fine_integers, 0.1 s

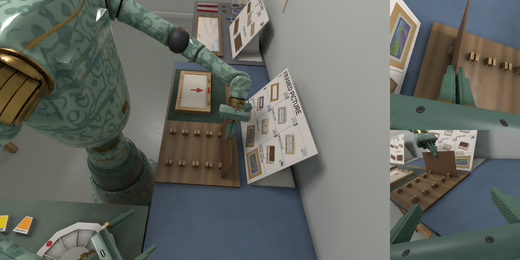R 276 -386 139, 72 67 -18, 68 -73 1, 110. L 543 -21 125, -10 -65 -75, -99 -1 14, 2. Base. Camera 412 -511 799, -1 60 -80, 100 7 4
27597,-38589,13877,-19612,-7807,-16436,11000,54277,-2139,12489,18247,-17106,5301,238,0,0,0

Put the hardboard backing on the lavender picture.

27586,-38576,13881,-19611,-7809,-16439,11000,54305,-2153,12646,18244,-17124,5317,0,-1,4,-1
